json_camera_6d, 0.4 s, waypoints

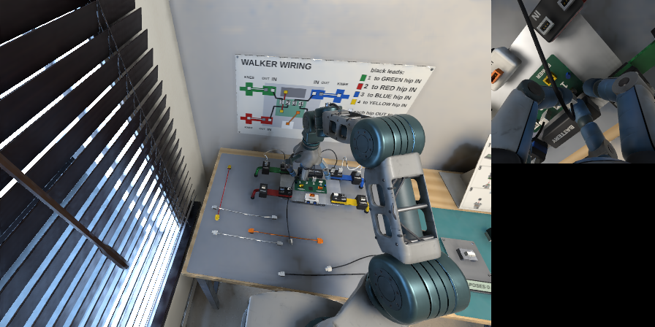R 222 41 911, 0 66 75, 15 -74 65, 2, tips 0 -14 156, 30 0 158, 0 7 158, -101 0 154. Base. Camera 806, 0 -66 -75
{"arm": {"position": [0.222, 0.041, 0.911], "rotation": [-0.989, -0.108, 0.098, 0.146, -0.742, 0.654], "gripper": 0.002, "thumb": [0.000, -0.014, 0.156], "index": [0.030, 0.000, 0.158], "middle": [0.000, 0.007, 0.158], "ring": [-0.101, 0.000, 0.154]}, "base": [0.000, 0.000, 0.000]}

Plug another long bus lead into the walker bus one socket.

{"arm": {"position": [0.222, 0.048, 0.919], "rotation": [-0.991, -0.099, 0.090, 0.134, -0.739, 0.661], "gripper": 0.000, "thumb": [0.000, 0.004, 0.145], "index": [0.031, 0.000, 0.158], "middle": [0.000, -0.023, 0.136], "ring": [-0.101, 0.000, 0.154]}, "base": [0.000, 0.000, 0.000]}
